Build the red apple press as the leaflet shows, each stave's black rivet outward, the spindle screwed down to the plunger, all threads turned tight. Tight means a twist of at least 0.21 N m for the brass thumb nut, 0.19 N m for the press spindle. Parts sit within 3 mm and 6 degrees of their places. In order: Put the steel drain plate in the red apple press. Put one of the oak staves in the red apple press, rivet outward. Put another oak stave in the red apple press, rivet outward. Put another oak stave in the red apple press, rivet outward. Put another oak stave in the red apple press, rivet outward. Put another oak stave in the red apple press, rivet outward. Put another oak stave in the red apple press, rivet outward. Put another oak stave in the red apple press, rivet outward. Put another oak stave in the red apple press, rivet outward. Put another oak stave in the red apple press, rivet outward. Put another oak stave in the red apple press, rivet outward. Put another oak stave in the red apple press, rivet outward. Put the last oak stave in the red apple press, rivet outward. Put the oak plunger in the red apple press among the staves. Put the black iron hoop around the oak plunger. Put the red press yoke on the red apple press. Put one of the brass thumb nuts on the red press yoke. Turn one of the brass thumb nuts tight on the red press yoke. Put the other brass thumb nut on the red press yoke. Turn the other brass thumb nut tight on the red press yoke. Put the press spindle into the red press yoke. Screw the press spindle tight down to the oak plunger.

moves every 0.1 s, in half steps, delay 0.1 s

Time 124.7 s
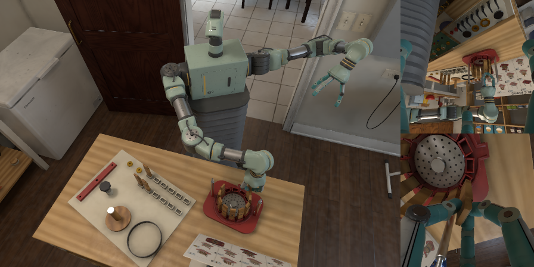C554 R545776370497600500595503532005t500484646i506504644m493505644e482719400 L633728465451582469581529449142t500582647i571459647m429459647e646717541

R497500499503502501500
R496504497505506502500
R496508496508508503500
R496510496509508504500t499519489m505487494
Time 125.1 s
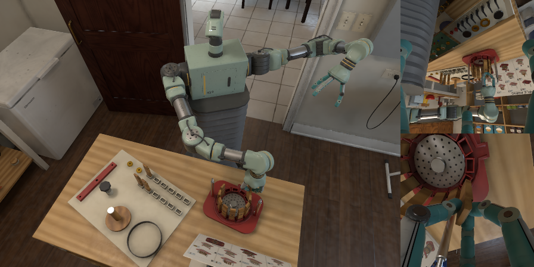C554 R545776370497600501595503531005t500484646i506504644m493505644e483719400 L633728465451582469581529449142t500582647i571459647m429459647e646717541

R496510497506506504500
R498508501
R496508502
R496506502
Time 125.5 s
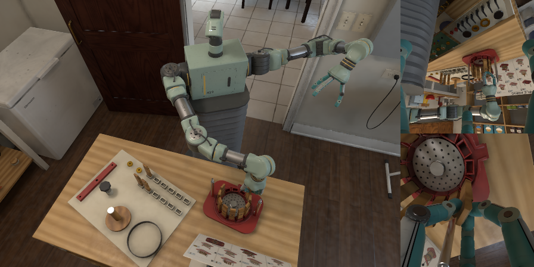C554 R545778369495600505596504527005t500484646i506504644m492505644e486719401 L633728465451582469581529449142t500582647i571459647m429459647e646717541

R495506503
R496506502
R497512504
R497518504
